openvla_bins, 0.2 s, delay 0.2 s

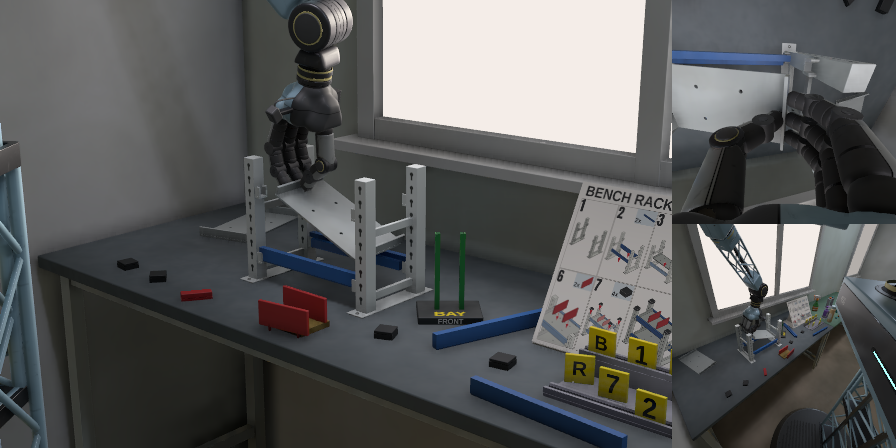R -59 -84 1845, -12 88 46, -71 -40 58, 0, tips 0 -12 175, 30 11 177, 0 10 177, -30 10 177. Camera 604, -1 -96 -27

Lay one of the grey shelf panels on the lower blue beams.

129 137 129 125 129 126 1 128 128 128 128 128 128 128 128 128 128 128 128
